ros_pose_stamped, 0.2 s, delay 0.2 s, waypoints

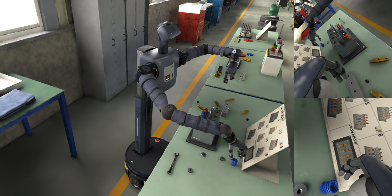R 744 -184 916, 21 -13 -97, 53 85 0, 40, tips 15 19 124, 24 75 126, 6 74 125, -10 40 66, -22 39 60. L 420 371 1089, 0 0 -100, -21 98 0, 36, tips 15 -21 124, 24 -72 126, 7 -72 125, -10 -40 66, -21 -39 60. Base. Camera 883 -1178 1823, -54 66 -53, 76 65 3
right_pose: {position: {x: 0.7444, y: -0.1837, z: 0.9161}, orientation: {x: 0.272, y: 0.955, z: -0.033, w: 0.117}}
right_gripper: {position: 0.0401}
right_thumb: {thumb_x: 0.0151, thumb_y: 0.0193, thumb_z: 0.1244}
right_index: {index_x: 0.0236, index_y: 0.0746, index_z: 0.1255}
right_middle: {middle_x: 0.0060, middle_y: 0.0743, middle_z: 0.1249}
right_ring: {ring_x: -0.0098, ring_y: 0.0402, ring_z: 0.0662}
right_little: {little_x: -0.0215, little_y: 0.0389, little_z: 0.0599}
left_pose: {position: {x: 0.4198, y: 0.3709, z: 1.0886}, orientation: {x: 0.104, y: -0.995, z: 0.001, w: 0.002}}
left_gripper: {position: 0.0359}
left_thumb: {thumb_x: 0.0152, thumb_y: -0.0213, thumb_z: 0.1245}
left_index: {index_x: 0.0238, index_y: -0.0721, index_z: 0.1256}
left_middle: {middle_x: 0.0066, middle_y: -0.0723, middle_z: 0.1253}
left_ring: {ring_x: -0.0096, ring_y: -0.0402, ring_z: 0.0659}
left_little: {little_x: -0.0213, little_y: -0.0388, little_z: 0.0596}
base: {forward: 0.0000, left: 0.0000, turn_left: 0.000}

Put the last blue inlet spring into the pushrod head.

right_pose: {position: {x: 0.7449, y: -0.1842, z: 0.8898}, orientation: {x: 0.276, y: 0.953, z: -0.035, w: 0.120}}
right_gripper: {position: 0.0402}
right_thumb: {thumb_x: 0.0152, thumb_y: 0.0192, thumb_z: 0.1244}
right_ring: {ring_x: -0.0099, ring_y: 0.0395, ring_z: 0.0661}
right_little: {little_x: -0.0203, little_y: 0.0389, little_z: 0.0595}
left_pose: {position: {x: 0.4193, y: 0.3713, z: 1.0885}, orientation: {x: 0.104, y: -0.995, z: 0.001, w: 0.002}}
left_gripper: {position: 0.0358}
left_thumb: {thumb_x: 0.0144, thumb_y: -0.0209, thumb_z: 0.1245}
left_index: {index_x: 0.0238, index_y: -0.0722, index_z: 0.1256}
left_middle: {middle_x: 0.0066, middle_y: -0.0724, middle_z: 0.1252}
left_ring: {ring_x: -0.0096, ring_y: -0.0403, ring_z: 0.0655}
left_little: {little_x: -0.0213, little_y: -0.0389, little_z: 0.0600}
base: {forward: 0.0000, left: 0.0000, turn_left: 0.001}
